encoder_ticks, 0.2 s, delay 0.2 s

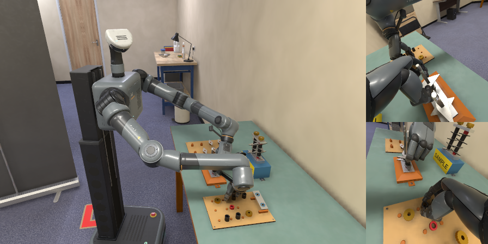R joints 43 40 -23 53 85 -87 -52, 603 -306 30, -34 9 -94, 47 88 -9, 7, tips 17 29 124, 25 60 125, 6 44 74, -13 40 66. L joints 67 8 -57 55 92 -70 -31, 551 -148 72, -31 4 -95, -8 99 7, 11, tips 17 -26 108, 25 -64 109, 6 -45 64, -14 -43 57. Torso joints 668. Base. Camera 478 -1142 754, -8 91 -40, 100 9 0
2535,2500,1792,2655,3020,1054,1456,7,17,29,124,25,60,125,6,44,74,-13,40,66,2807,2135,1398,2672,3089,1255,1690,11,17,-26,108,25,-64,109,6,-45,64,-14,-43,57,668,0,0,2048

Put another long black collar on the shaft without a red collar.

2532,2528,1811,2720,3029,1022,1504,0,18,45,119,24,46,119,6,44,69,-13,40,61,2804,2129,1397,2661,3086,1260,1682,0,18,-31,106,25,-58,106,6,-45,64,-14,-43,57,668,0,0,2048
